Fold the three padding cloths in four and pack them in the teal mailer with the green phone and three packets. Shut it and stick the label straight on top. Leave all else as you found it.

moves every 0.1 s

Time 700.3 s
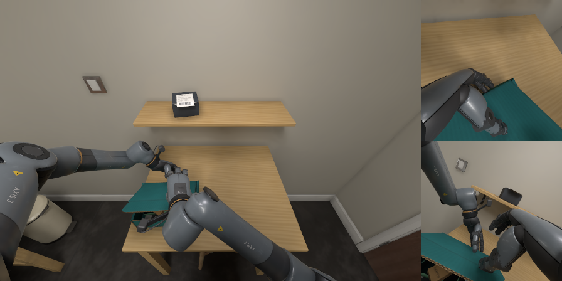C542 R466627322472588538496459591066t517506624i527588625m506589625r484589621e563626255 L461661351553558438481437425079t517502623i528407625m506406624r483403621e405565296 E500542

Rt500498500
R499499494
R499496485 Lr500501501
R499492483
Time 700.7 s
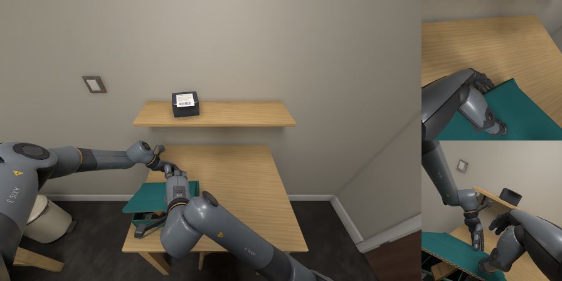C542 R466625318472588538496459591067t517505624i527588625m506589625r484589621e563626253 L461661351553558438481437425079t517502623i528407625m506406624r483403621e405565296 E500542

R499488488
R500488499499500500500 Lr500499500
R500494511498500500500
R501504518498500500500
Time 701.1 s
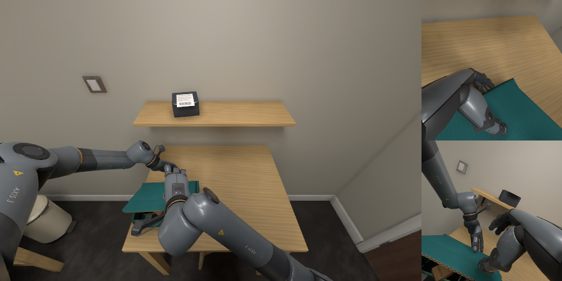C542 R466622319472589537496461592067t517505624i527588625m506589625r484589621e561626254 L461661351553558438481437425079t517502623i528407625m506406624r483403621e405565296 E500542

R501514519498500500500
R501514514498500500500
hold
hold
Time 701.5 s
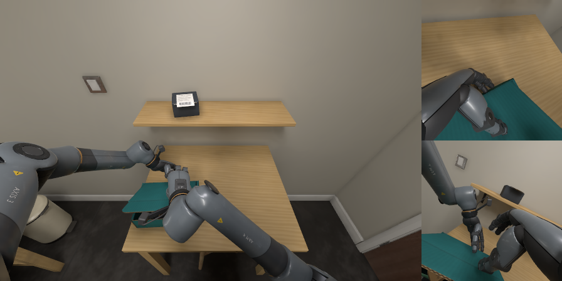C542 R466626324472590535496463593067t517505624i527588625m506589625r484589621e561625256 L461661351553558438481437425079t517502623i528407625m506406624r483403621e405565296 E500542

hold
hold
R500507494
R500515489
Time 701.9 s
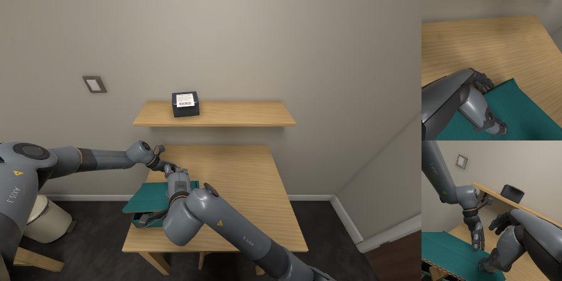C542 R466628322472590535496463593067t517505624i527588625m506589625r484589621e562625255 L461661351553558438481437425079t517502623i528407625m506406624r483402621e405565296 E500542

R501519487
R501520486501500500500
R501523486t500499500 Lt500501500i500497500m500496500r500501500
R501525487
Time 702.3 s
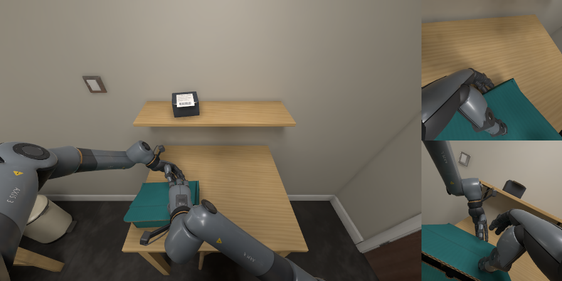C542 R467638317472589536496462592066t517506624i527588625m506589625r484589621e565626250 L461661351553558438481437425081t517502623i528405625m506405624r483403621e405565296 E500542

R500526488501500500500t500498500 Lm500496501
R500527490t500497500 Lm500499500
R501526492
R500524493t500497500 Lm500501500
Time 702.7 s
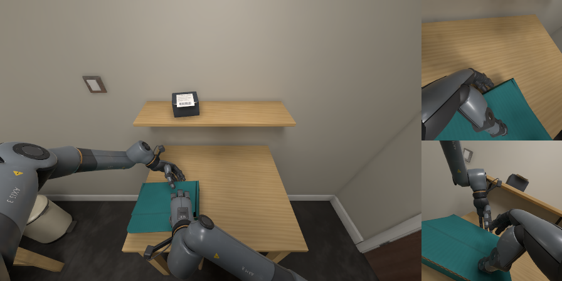C542 R467649313472589536496461592066t517506624i527588625m506589625r484589621e568627246 L461661351553558438481437425083t517503623i528404625m506403624r483403621e405565296 E500542

R500522495501500500500t500497500
R500519496
R501517497 Lr500501500
R500515498
